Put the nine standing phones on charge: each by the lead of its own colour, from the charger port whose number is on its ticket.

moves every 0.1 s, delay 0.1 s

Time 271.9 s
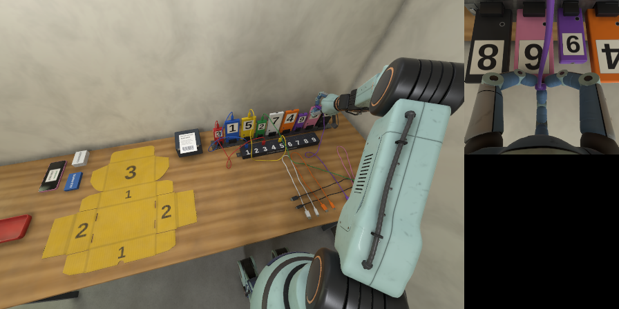C554 R599641425483570570408464514013t500485631i512507630m487508630e577547320

R499499501t500505499m505497498
Rt500505498i495497497m506497496
Rt500505498i495497497m507497496
Rt500502500i497498499m505498498
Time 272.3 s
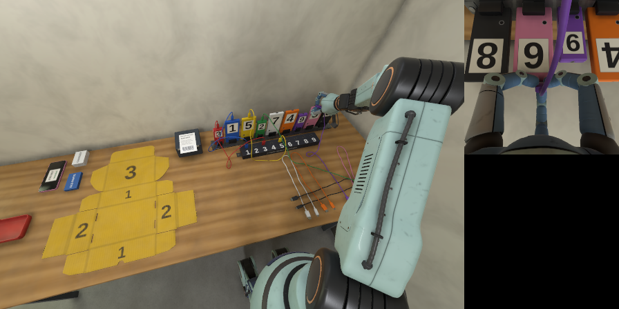C554 R599641425483570570408464514010t500487630i511506630m488507631e577547320

R501499500t500503500i496498498m505497497
R501495499t500504499i494497497m507496496
R501490496i493496496m507496495
R504491484t500505498m508495495
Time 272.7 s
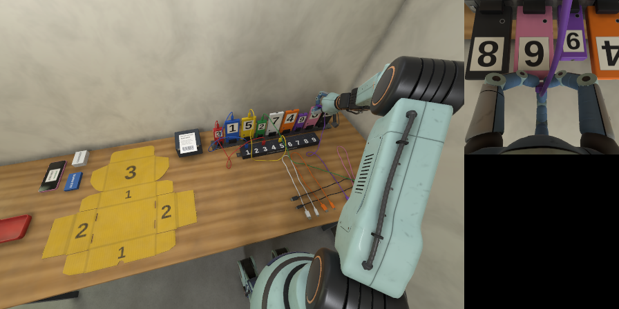C554 R600638423483569570408464514009t500487631i510506630m488507631e577545318

R506496473498498501500m508495494
R506503470493495504500
R505511473486492507500t500506497i493496495m510495493
R502516481480491507500t500507496i491495494m511494492
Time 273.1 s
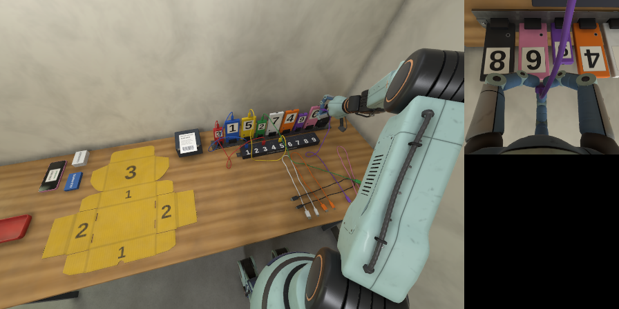C554 R602641411473577558409459511008t500488631i510506630m488507631e580542315

R500517487477492503500i490494493m512493490
R498517491474494498500t500505497i492495495m510494492
R497518492471495493500t500504498i494497497m509495494
R497518492471498487500t500505497i493497496m510495492
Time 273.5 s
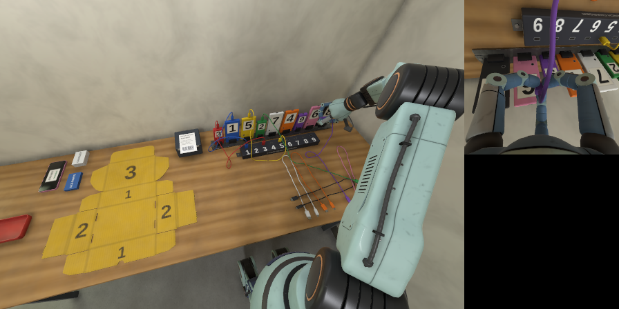C554 R601648406472592526407467517007t500489631i509503629m488506631e581553322

R497519494472501482500t500505497i492499496m512495492
R496522497476503480500t500506496i491498495m513494490
R495526501482504480500
R495525505490503488500
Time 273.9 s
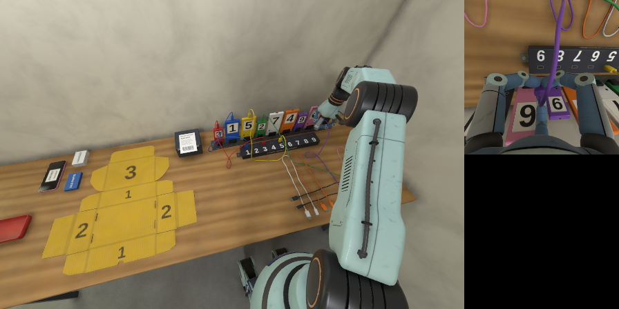C554 R600658404501600491404503528006t500489631i509503629m488507631e574567331

R496523507t500505497i492499496m512494491
R499514504499500499500t500503498i495501498m510496493
hold
R499500501
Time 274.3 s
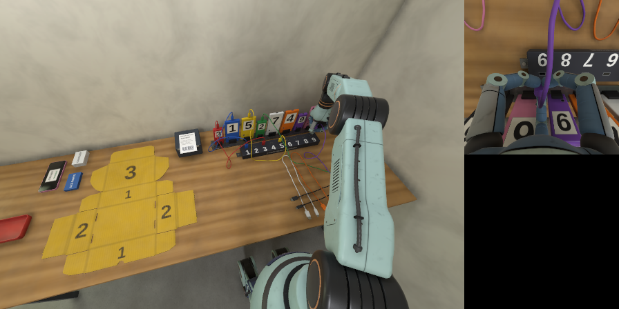C554 R600663405503599489404506528006t500489631i509504630m488507631e573575334

hold
hold
R500500500501508500500
R500499500501517500500
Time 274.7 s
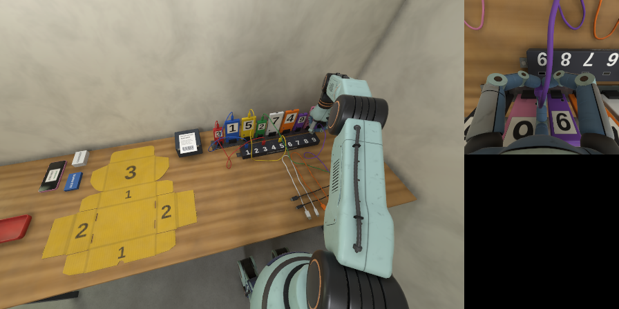C554 R600663406502599490407505536006t500489631i509504630m488507631e573575334

R501499500500520500500i494502498
R501500500500518500500
R500501500500511500500
Rt500502499
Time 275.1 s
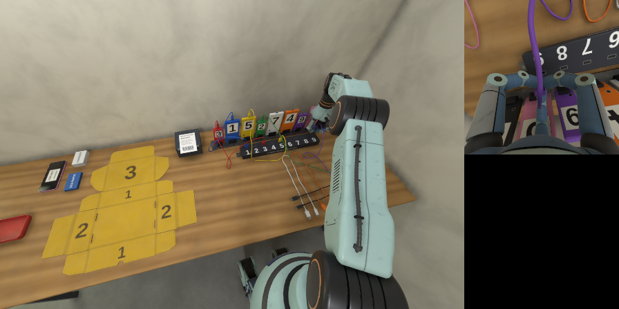C554 R600663406500599490416505554006t500489631i508505630m488507631e574575334

R500500499
hold
Rm510495492
R500500500500498500500
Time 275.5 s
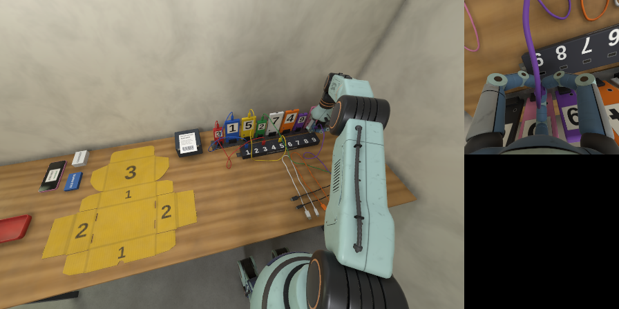C554 R600663406500599490416505554007t500489631i508505630m488507631e574575334

R500500500500490500500
R499500500500481500500
R499500500500473500500
R500499501500470500500m511495491
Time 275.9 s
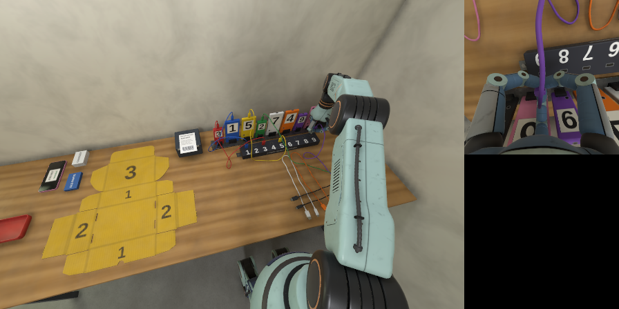C554 R600663405502599490405505531007t500489631i508505630m488507631e573574334

R500499501500472500500t500504498i492501497m512494491
R500500500500477500500t500505497i491500496m513494489
R499500500500487500500i490500495m514493488
Rt500503498i493501497m513494490
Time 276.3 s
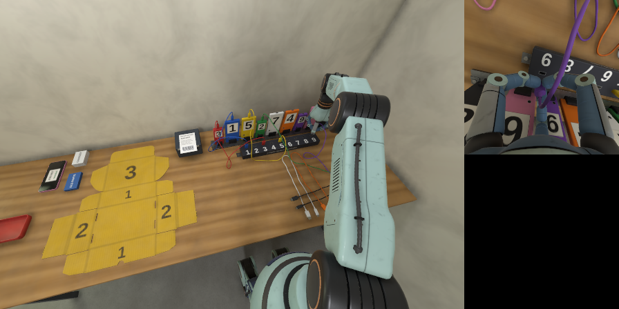C554 R600663406506599491400505498006t500490631i508505630m488507631e572572334

Rt500501499i495502498m511495492
hold
R500501499500502500500t500502499i494501498m511495491
R500504499501510501500
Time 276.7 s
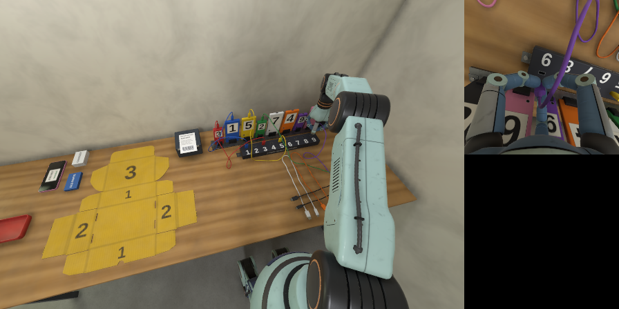C554 R600663406505599491400505499007t500489631i508505630m488507631e572572334

R500506498502520501500m512494491
R500509497502528501500
R500509497502531501500t500503498
R499509498501528501500i493500496
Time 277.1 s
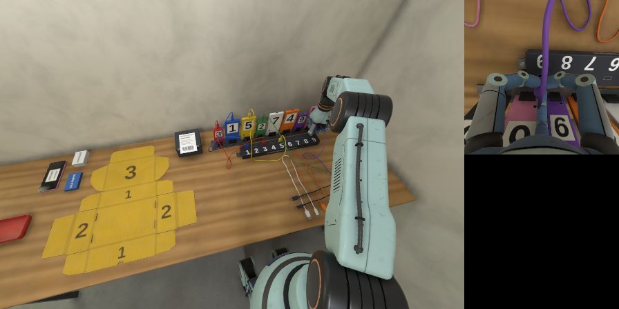C554 R599667404500600493409503541006t500489631i508507630m490507631e573572333

R499508499501520501500t500505497i492498495m512494490
R499507500501511501500t500503498i494498497m510494492
R499506501i495498497m510495492
R500506501
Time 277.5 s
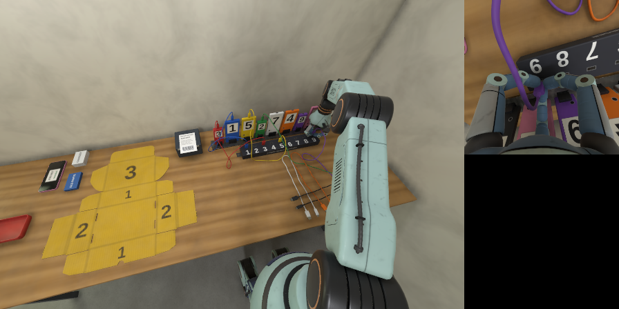C554 R599670405498600494416502554006t500489631i507507630m490507630e574574333

R501507500
R501508500501500500500
R501510499503500500500t500504498i494497496m509494493
Rt500506497i493497496m509493493
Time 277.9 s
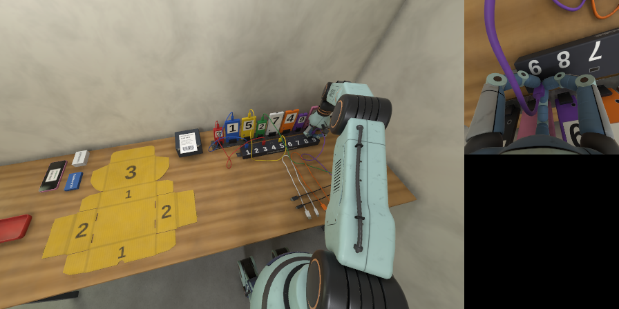C554 R599672405498600496416501554005t500489630i507507629m492508627e574573333

Ri493496496m508492494
hold
Rm508492495
hold
R501505500499503500500
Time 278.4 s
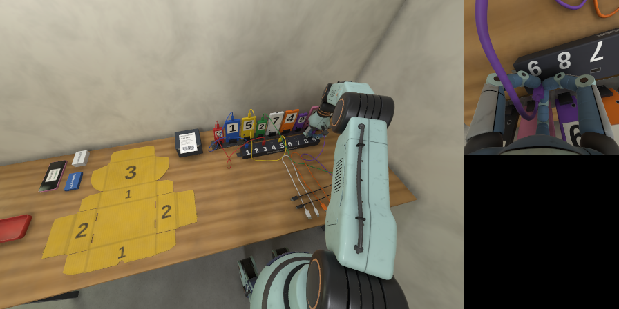C554 R599672405498600497416500555005t500489630i506507629m492508628e574573333

R501504500499506500500
R500504500500506500500t500506496i493495496m507491495
R500503500500507500500
R500502501499507500500
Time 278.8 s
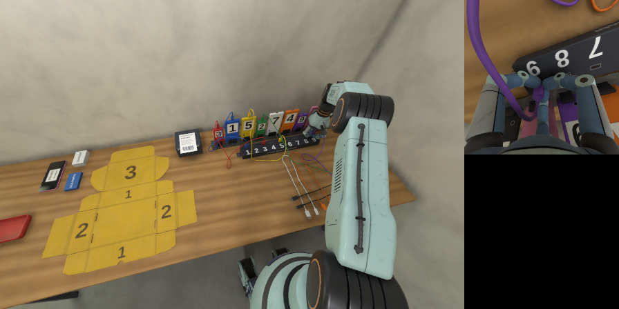C554 R599672405499600497421500562004t500489630i506506629m492508628e574572333

R500502501499507501500
R500504500
R500507500500501500500
R501509500
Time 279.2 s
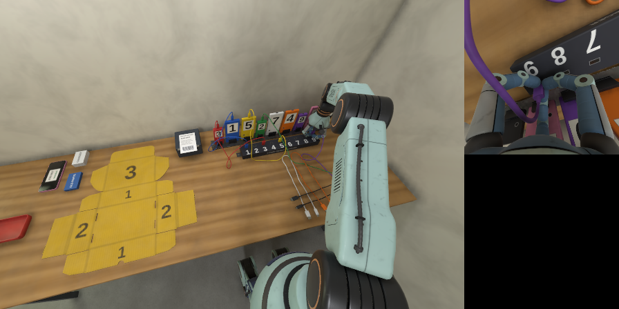C554 R598672406498600497426500567004t500489629i507506629m492507628e574573334

R501511500i493495495m506491495
hold
Ri493494494m507493495
hold
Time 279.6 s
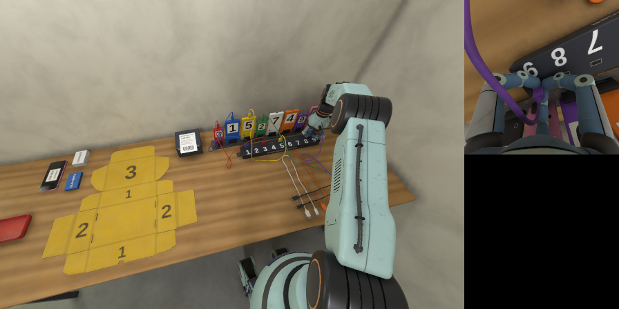C554 R598673406498600497426501567004t500489629i506505628m492507628e574574334

hold
R500504500t500512494i487491489m513489490
R500499501t500511494m513490490
R500499501t500504498i495497497m505496497
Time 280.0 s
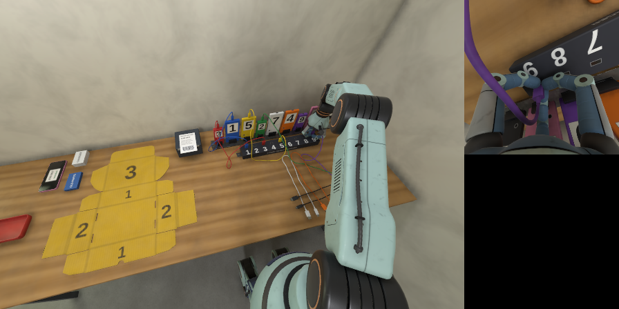C554 R598672405498600497426501567003t500489630i506505629m493507628e573573333

Rt500499499i501501500m499501500
Rt500497499i503502500m497502500
Rt500496499i504503499m496503499
R500500500
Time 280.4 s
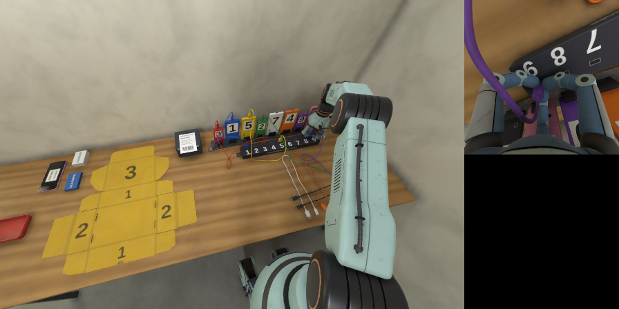C554 R598672405498600497425500567011t500485629i509507629m490509628e574573333

Ri502501500m498501500
Rt500499500i504502501m498500501
R500500500t500498502i505502503m496500503
Rt500497502i506502503m495500503
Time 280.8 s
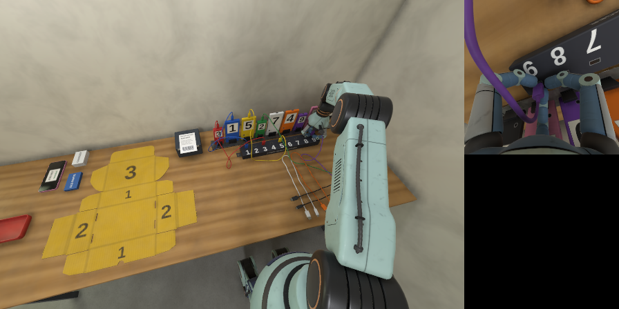C554 R598672405498600497425500567017t500483630i513509630m487510629e573573333

Rt500497503m496501504
R500499500i503501502
Rt500498501m497501502
R501500500500495500500t500499501m497501502
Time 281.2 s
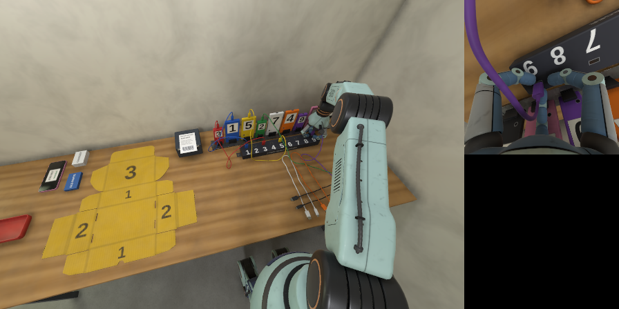C554 R598672405498600497425500567022t500480632i517510632m484510632e573573333

R502500500501488500500
R502499500502479500500
R502498500502475499500
R502494500502479499500
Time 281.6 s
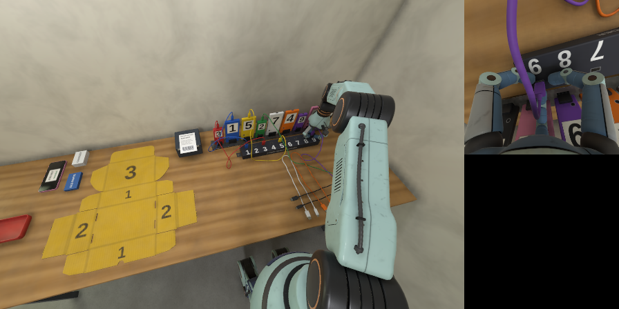C554 R599671405499600499410500544024t500480633i517510632m482510633e573571333

R501489500501487500500
R501488500501492500500m501500500
R501491500500494499500t500506500i496497500m505497499
R501495500500496500500
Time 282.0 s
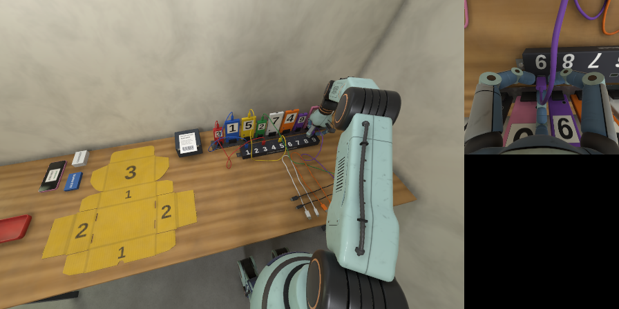C554 R600667405500600500404500529023t500481633i517510633m483510633e573568332

Ri496497500m505497500
R500501500500500500500t500504500i496497500m504497500
R500502500t500504500i496498500m504497500
R500502500t500504500i496498500m505497500
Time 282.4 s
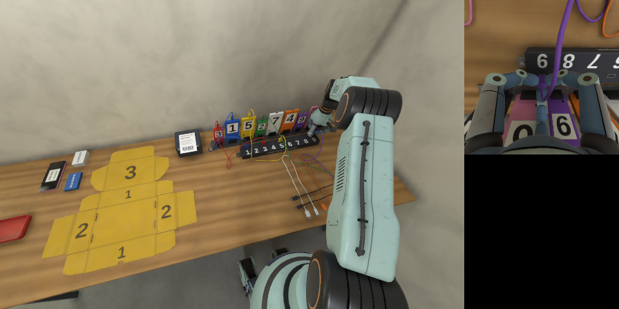C554 R600667405500600500404500528010t500487633i512507633m488507633e573568332

Rt500503498i495498497m505497497
R500502500t500510491i485492487m515492487
R500503500t500517485i477487477m523487476
Ri477487477
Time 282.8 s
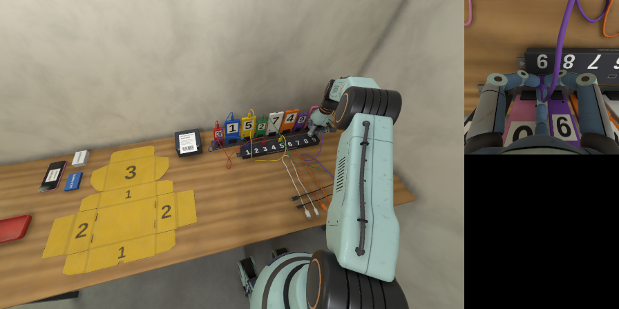C554 R600667405500600500404500528008t500488632i511506632m490506632e573568332

R501503501t500519484i475485474m524486475
R501505501
R500507501
R500510501
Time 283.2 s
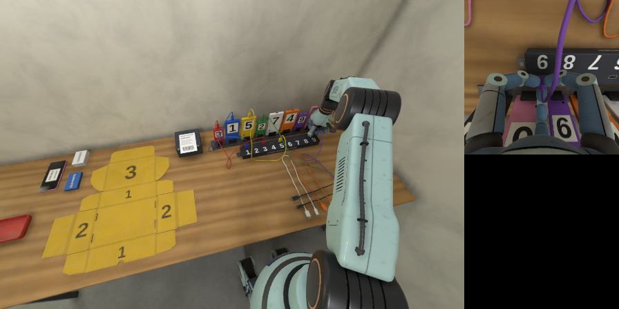C554 R600668406500600500404500528008t500488632i511507632m490506632e574569332

R500514501
R501514501
R501517501
R500515501
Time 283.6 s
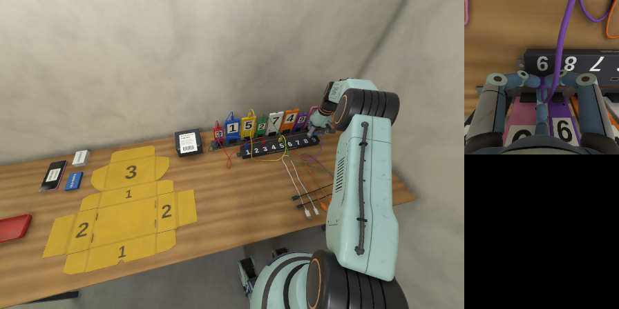C554 R600669406500600501404500528009t500488631i511507631m489506631e574570333

R500512501t500515490i480488483m520488483
R500511501t500505497i492495495m508495495
R500510501t500499500i500500501m500500501
R500509501t500497500i502502500m497501500
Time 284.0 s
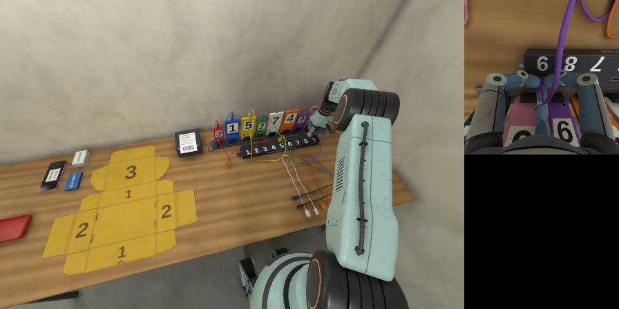C554 R600669406500600500404500528009t500488631i512507632m490506631e574570333

R500506501t500495501i504503501m495503501
R500500500t500491501i507504500m492505500
R500497500t500493501i507504500m494504501
Rt500496501i503502501m496502501
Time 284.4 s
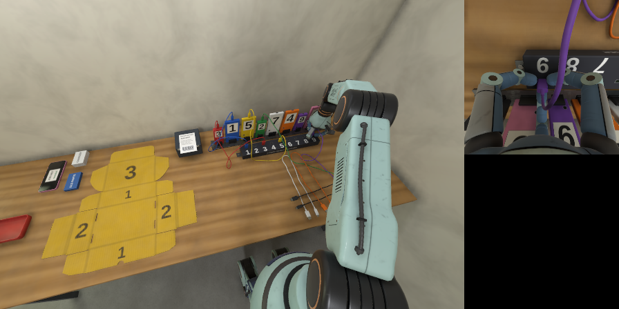C554 R600670405500600500404500528024t500480632i518510632m483510632e574570332

hold
hold
R500486500i499499500
R500472498
R496466490
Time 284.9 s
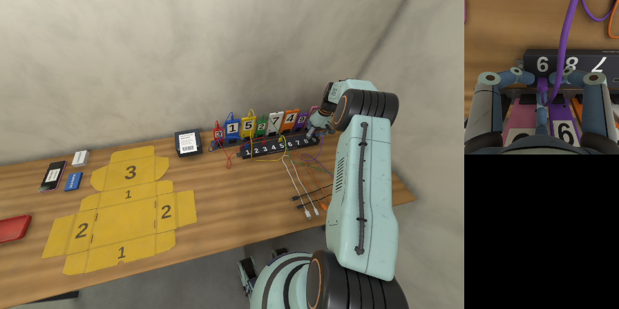C554 R600666405500600500404500528026t500479633i518511633m482511632e573566331

R491468480499500500500
R484471467499501500500
R480478455499505500500
R483484448498517500500
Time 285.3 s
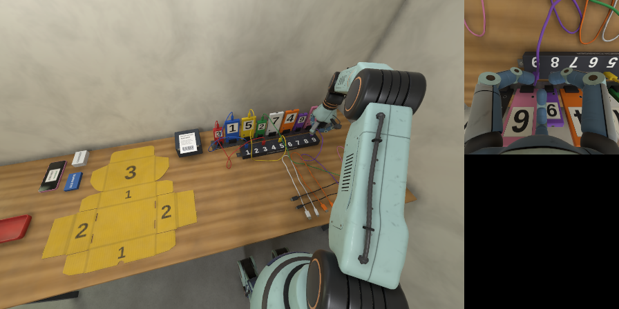C554 R595653394500600500404500529026t500479633i518510633m482511632e568546322

R490490447498529499500
R498497452497540498500t500505498i494496496m506497497
R503502457497546497500t500502500i498499500m502499500
R505504461497548497500t500506497i491495495m508495495
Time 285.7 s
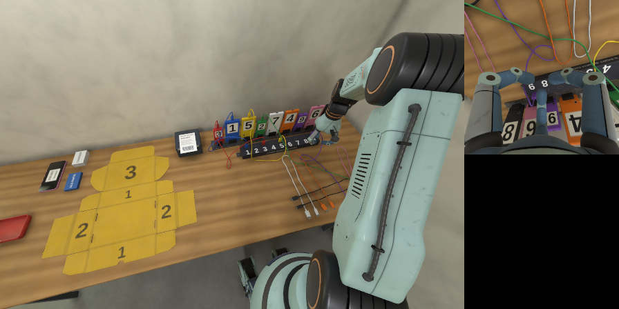C554 R592650373501600498428503570021t500481632i516509631m484509631e565532312

R506503463497548497500t500499501i501501501m499500501
R506504464497548496500t500499501
R506504464498547495500i504502503
R506504463499548495500
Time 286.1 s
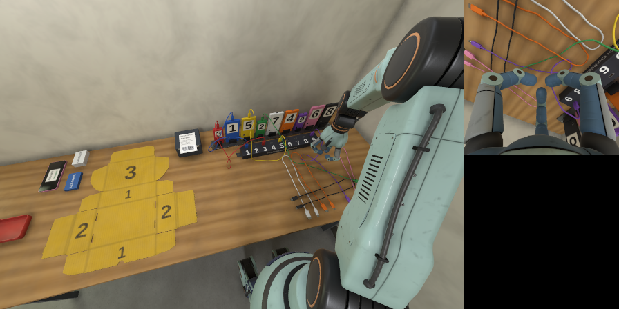C554 R594652354504600492501508600020t500482632i515509632m485509632e565527306

R505504463499548495500
R506504463499549494500
R506504464499548494500
R506504464499548494500
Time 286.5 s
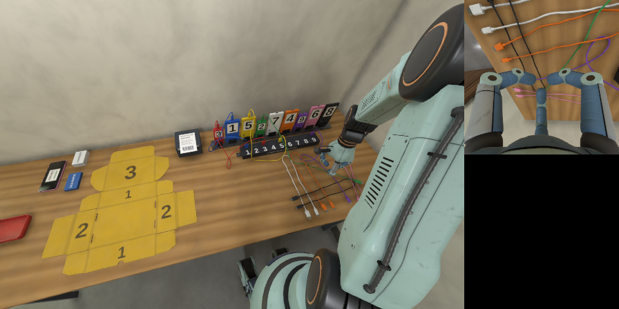C554 R597654338505599489568505573021t500481633i516509633m484509632e566523301

R506504464499548493500
R506503465499548493500
R505506465500547493500
R505516469500542493500
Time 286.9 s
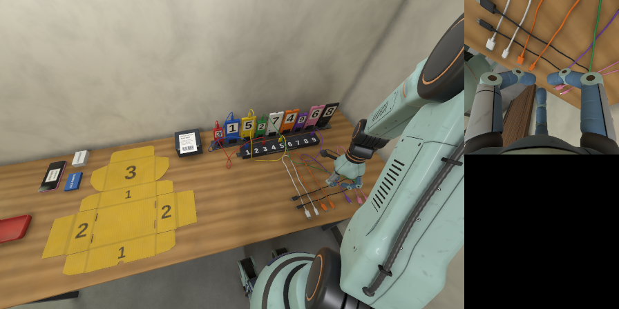C554 R599656324505599485598498519021t500481633i516509633m484509632e568521297

R504526475500534494500
R502533486499520497500
R501532495500507499500
R500519500
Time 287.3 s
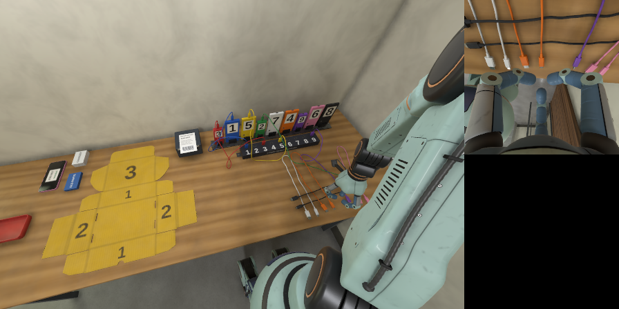C554 R601669315505598483597492478021t500481633i516509633m484509632e574527303

R499506500
hold
hold
R500509500500499500500
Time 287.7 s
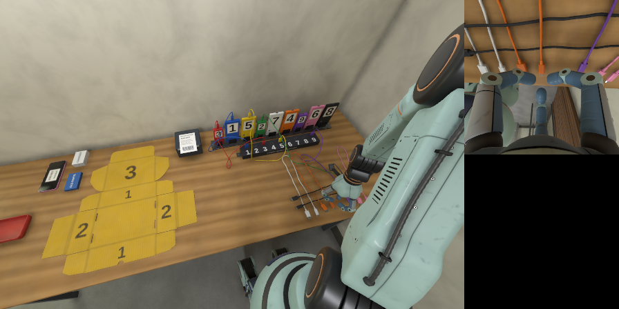C554 R600670316505599484597491478021t500481633i516509633m484509632e575528304

R499519500500498500500
R499520500499497500500
R499516500
R500513500
